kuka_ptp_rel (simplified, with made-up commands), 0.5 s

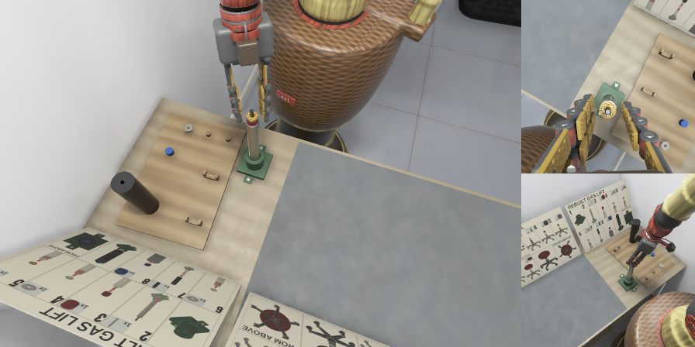R joints 6 -16 40 128 35 21 -87, 375 22 249, 18 19 -97, 75 -66 1, 38. Torso joints 285. Camera 653 258 752, -32 -25 -92, -59 81 -1

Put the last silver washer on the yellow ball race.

PTP_REL {A1 4.29, A2 -1.82, A3 -1.46, A4 1.95, A5 -1.96, A6 1.58, A7 0.61}
